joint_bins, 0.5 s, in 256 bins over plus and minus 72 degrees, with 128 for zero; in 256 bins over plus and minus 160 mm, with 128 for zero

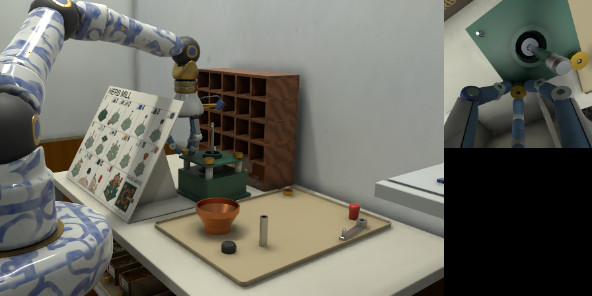R joints -63 56 -63 80 50 74 144, 538 251 943, 0 -1 -100, -84 -54 0, 23, tips 0 -19 145, 18 9 146, -16 10 145. Torso joints 526. Base. Camera -52 -717 1219, 57 79 -23, 81 -59 1

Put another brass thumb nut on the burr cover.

133 118 144 128 110 119 48 38 128 128 128 128 128 128 128 128 128 128 128 128 128
